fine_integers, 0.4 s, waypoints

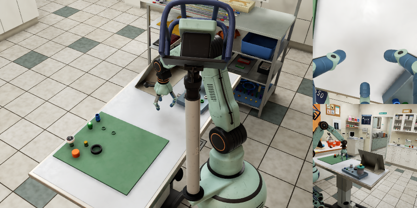R 421 53 106, 0 -1 -100, 35 -93 1, 68, tips 0 -42 147, 36 21 147, -36 21 147. Base. Camera -721 733 1225, 67 -37 -64, -49 -87 0
42056,5285,10635,30759,5642,-64,6762,0,-4170,14675,3628,2086,14681,-3622,2104,14672,0,0,0

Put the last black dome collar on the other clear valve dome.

39869,16851,9361,28943,12150,-52,6813,0,-4191,14678,3681,2108,14685,-3626,2137,14675,3,-14,1
